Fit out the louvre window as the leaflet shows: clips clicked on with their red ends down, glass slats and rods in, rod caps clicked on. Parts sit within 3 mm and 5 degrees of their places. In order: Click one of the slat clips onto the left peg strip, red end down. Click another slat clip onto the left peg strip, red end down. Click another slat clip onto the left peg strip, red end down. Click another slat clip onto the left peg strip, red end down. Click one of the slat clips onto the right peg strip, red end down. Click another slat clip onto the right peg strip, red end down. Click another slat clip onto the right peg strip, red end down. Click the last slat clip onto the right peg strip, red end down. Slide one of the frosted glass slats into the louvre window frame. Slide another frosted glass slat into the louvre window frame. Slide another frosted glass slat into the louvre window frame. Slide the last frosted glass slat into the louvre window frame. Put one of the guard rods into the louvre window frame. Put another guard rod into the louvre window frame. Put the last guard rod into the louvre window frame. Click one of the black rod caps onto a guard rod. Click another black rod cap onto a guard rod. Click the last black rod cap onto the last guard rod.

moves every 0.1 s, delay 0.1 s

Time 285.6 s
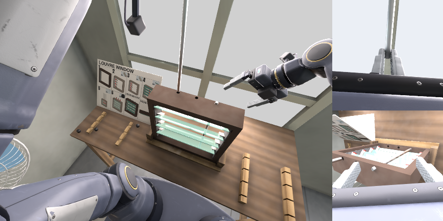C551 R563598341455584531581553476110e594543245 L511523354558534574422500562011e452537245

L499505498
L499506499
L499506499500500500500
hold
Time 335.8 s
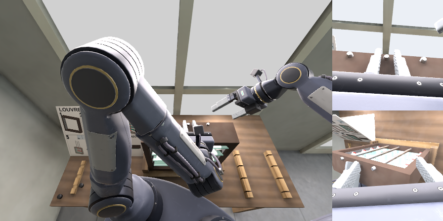C551 R554615335446583511584553509110e617567257 L520618327498535594600503501024e477537294

L499481490
L499484492
L499492495
hold
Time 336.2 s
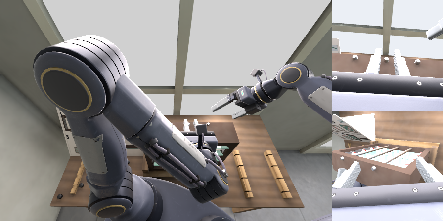C551 R554615335446583511584553509110e617567257 L521611324499535594600502501024e471535291

hold
L498507504501500499500
L498514508501499498500e513505509
L499514508501499498500
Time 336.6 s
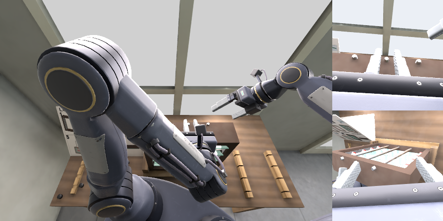C551 R554615335446583511584553509110e617567257 L520612325499535594600502501024e472535291

L499510506
L498506503
L499505501
hold
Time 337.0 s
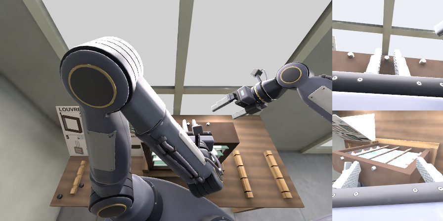C551 R554615335446583511584553509110e617567257 L520617328498534594600500502024e477537294

L499500499
L499499499500500500476
hold
hold
hold
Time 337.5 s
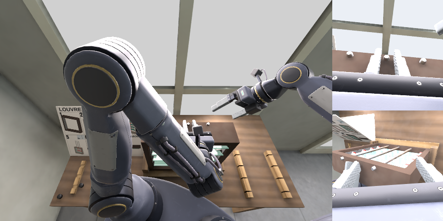C551 R554615335446583511584553509110e617567257 L520618328498534594600500502018e477537294

hold
hold
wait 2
L499495499
L499491499
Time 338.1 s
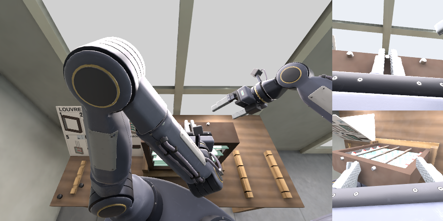C551 R554615335446583511584553509110e617567257 L520618328498534594600501502011e477537294

L499487499
L499486499
L499493499
L499503499
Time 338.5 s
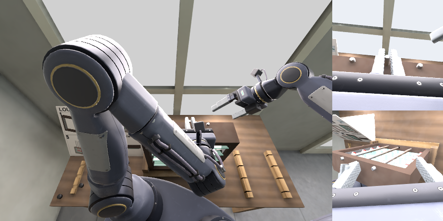C551 R554615335446583511584553509110e617567257 L520613328498534594600500502011e472536293

L499507499
L499506499
L499504499
L499502499
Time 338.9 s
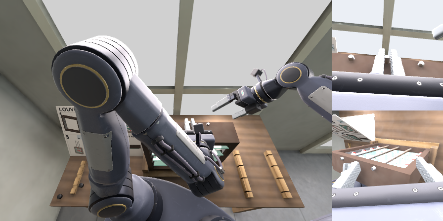C551 R554615335446583511584553509110e617567257 L520615328498534594600501502011e474536294

hold
hold
L499501499499500501500
L499502499
L499502499500500501500
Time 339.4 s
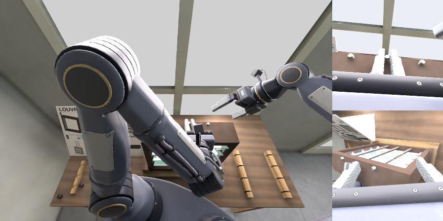C551 R554615335446583511584553509110e617567257 L520616328498535594600501502011e475537294

L499503499
L499504499
L499504499
hold
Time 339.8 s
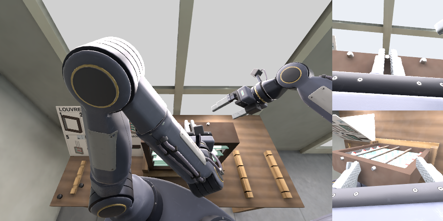C551 R554615335446583511584553509110e617567257 L520618328498534594600502502011e477537294

hold
L499502499499500500513
hold
hold
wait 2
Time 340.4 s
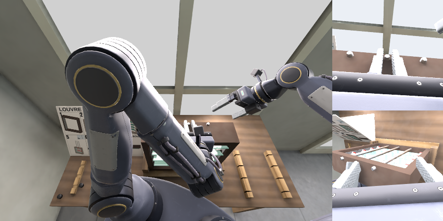C551 R554615335446583511584553509110e617567257 L521618328498534594600502502023e478537294

hold
L499498499
L499493496
L499487493
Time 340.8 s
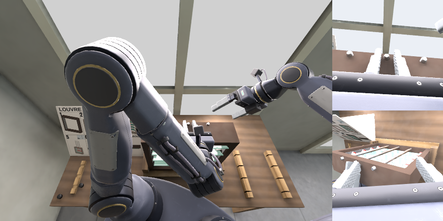C551 R554615335446583511584553509110e617567257 L520618328498535594600502502024e478537294

L499483491
L499482490
L499489493
hold
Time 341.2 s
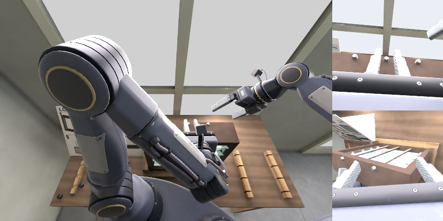C551 R554615335446583511584553509110e617567257 L521611324498535594600502502024e472536292

L499499499
hold
L499501500
L499507504500500499500
L498513508501500498500
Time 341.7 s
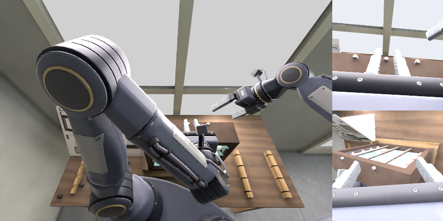C551 R554615335446583511584553509110e617567257 L521611324498535594600502502024e472535292

L498513509
L498510507
L499507503
L499505500
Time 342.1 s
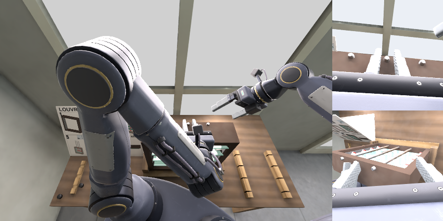C551 R554615335446583511584553509110e617567257 L520617328498534594600500502024e476537294

hold
hold
L499499499500500500476
hold
hold
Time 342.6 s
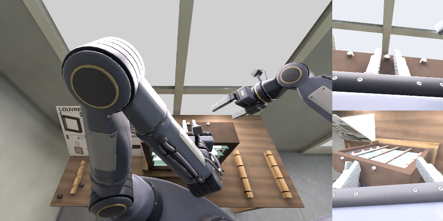C551 R554615335446583511584553509110e617567257 L520618328498534594600500502024e477537294

hold
hold
hold
L499495499
L499490499
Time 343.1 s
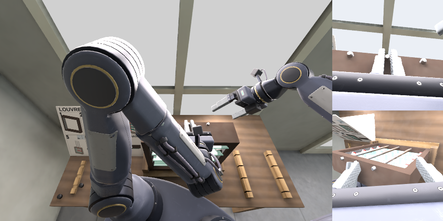C551 R554615335446583511584553509110e617567257 L520618328498534594600500502011e477537294

L499487500
L499486500
L499494499
L499504499
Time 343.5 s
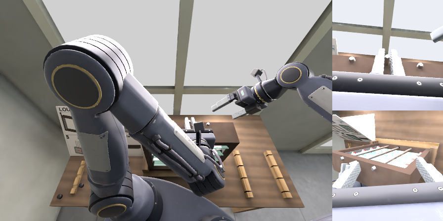C551 R554615335446583511584553509110e617567257 L520613328498534594600500502011e472536293

L499507499
L499506499
L499504499
hold
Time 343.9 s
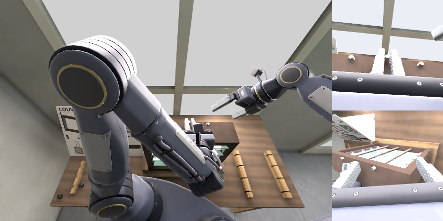C551 R554615335446583511584553509110e617567257 L520615328498534594600500502011e474536293

L499500499
hold
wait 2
L499501500500500501500
L499502500499500502500
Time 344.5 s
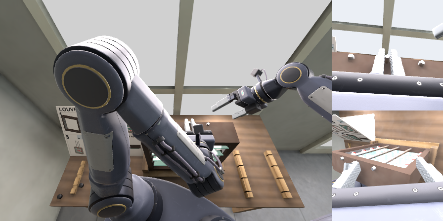C551 R554615335446583511584553509110e617567257 L520616328498534594600500502011e475536293

L499503499
L499503499
L499503500
L499503499
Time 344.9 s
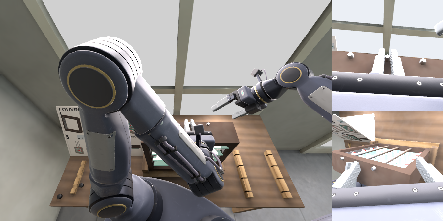C551 R554615335446583511584553509110e617567257 L520617328498535594600502502011e476537294

L499503499
hold
hold
L499502500499500500513
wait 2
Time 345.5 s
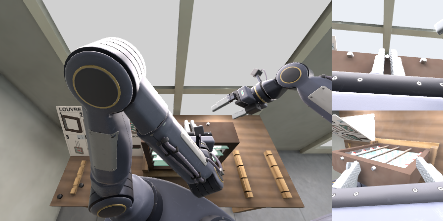C551 R554615335446583511584553509110e617567257 L520618328498534594600502502011e478537294

hold
hold
hold
L499496497
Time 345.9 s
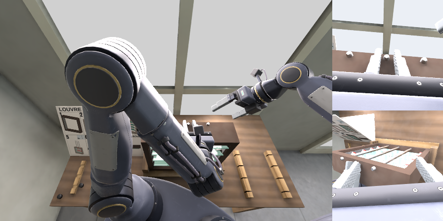C551 R554615335446583511584553509110e617567257 L520618328498535594600502502024e478537294

L499490494
L499485491
L499482489
L499484491
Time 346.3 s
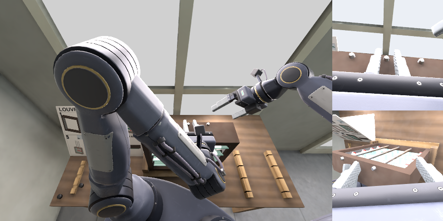C551 R554615335446583511584553509110e617567257 L520615326498535594600502502024e475536293

L499492496
L499498499
hold
hold
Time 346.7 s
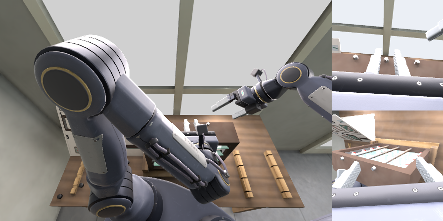C551 R554615335446583511584553509110e617567257 L521611324498535594600502502024e471535291

L499507504501499499500
L498514509501499498500
L499514509
L499510506
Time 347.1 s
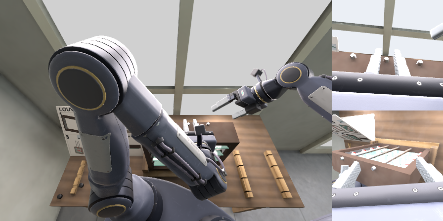C551 R554615335446583511584553509110e617567257 L520615327497534594600501503024e474536293

L498507503
L498505501
hold
hold
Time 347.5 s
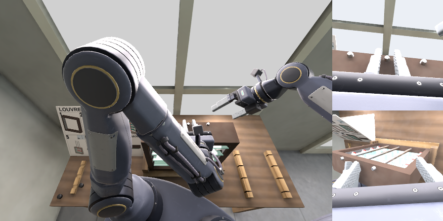C551 R554615335446583511584553509110e617567257 L520618328497534594600500503024e477537294

L499500499500500500476
hold
hold
L499499499
hold
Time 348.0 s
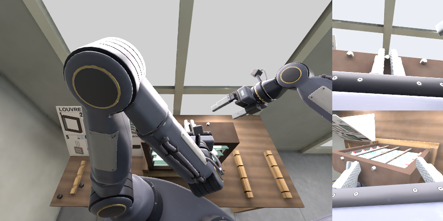C551 R554615335446583511584553509110e617567257 L520618328497534594600501503011e478537294

hold
L499495499
L499490499
L499486499
L499486499
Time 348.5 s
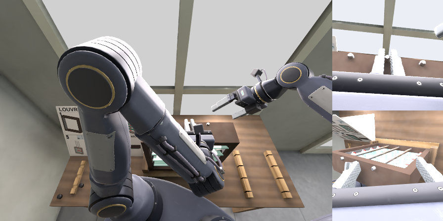C551 R554615335446583511584553509110e617567257 L520616328497534594600501503011e475536293

L499494499
L499503499
L499507499
L499506499
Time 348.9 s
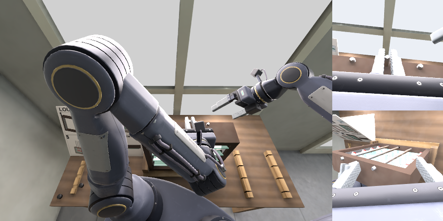C551 R554615335446583511584553509110e617567257 L520614328497534594600500503011e473536293

L499504499
L499502499
hold
hold
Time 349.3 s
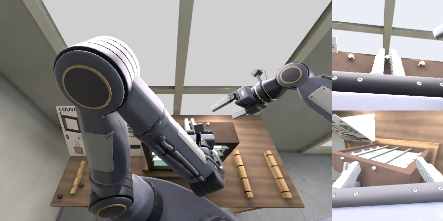C551 R554615335446583511584553509110e617567257 L520616328497534594600501503011e475536293

hold
L499502499
L499504499
L499504499
L499503499
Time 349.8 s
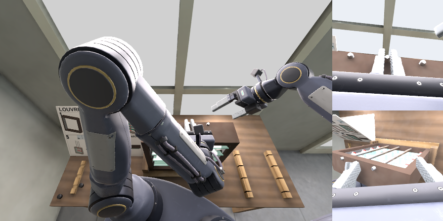C551 R554615335446583511584553509110e617567257 L520617328497534594600500503011e476537294

hold
hold
hold
L499499499500500500513
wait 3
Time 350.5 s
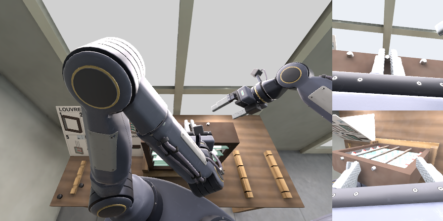C551 R554615335446583511584553509110e617567257 L520618328497534594600501503011e477537294

hold
hold
L499497498
L499491495
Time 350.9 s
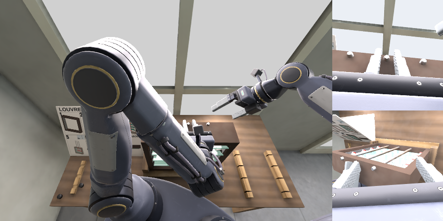C551 R554615335446583511584553509110e617567257 L520618328497534594600501503024e477537294

L499485491
L499482489
L499485492
L499492496
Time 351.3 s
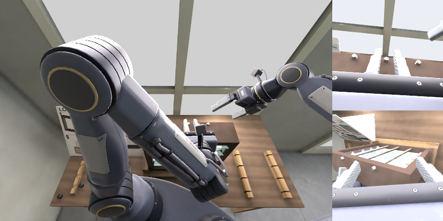C551 R554615335446583511584553509110e617567257 L521611324497534594600501503024e473536292

hold
hold
R503491498
R507483497
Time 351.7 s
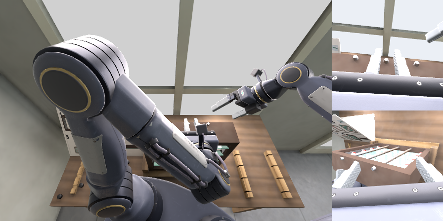C551 R554614335446583511584553509110e617567257 L520610324497534594600501503024e471535291

R503481498
R497480500
R493480501
R494482501
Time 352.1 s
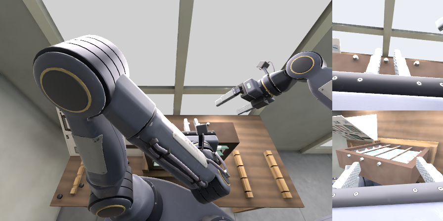C551 R555606335446583511584553509110e616565256 L520610324497534594600501503024e471535291

R495489500
R498496499
hold
hold
